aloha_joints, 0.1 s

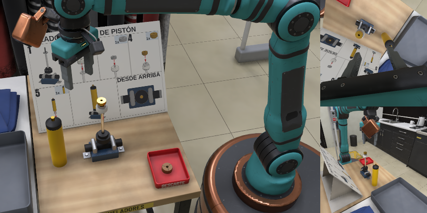R joints -13 8 77 0 95 48, 720 151 1086, 0 0 -100, 58 81 0, 62. Camera 588 946 1742, -7 -73 -69, -100 3 6
[-0.225, 0.145, 1.341, 0.002, 1.655, 0.846, 0.57]

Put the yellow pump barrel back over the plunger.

[-0.229, 0.198, 1.337, 0.000, 1.600, 0.440, 0.57]
